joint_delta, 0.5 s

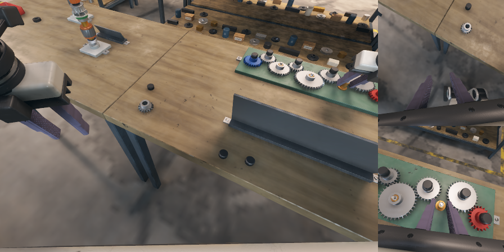R joints 91 56 -111 53 -87 45 19, 647 -576 862, 47 -17 -87, -32 -95 1, 30. L joints 111 64 -97 132 94 -90 -102, 369 250 983, 18 3 -98, 17 -98 0, 48. Torso joints 343. Base. Camera 143 -1 1302, 59 -1 -81, -1 -100 0

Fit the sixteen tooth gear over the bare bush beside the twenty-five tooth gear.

R604530467628448561578524 B500500500
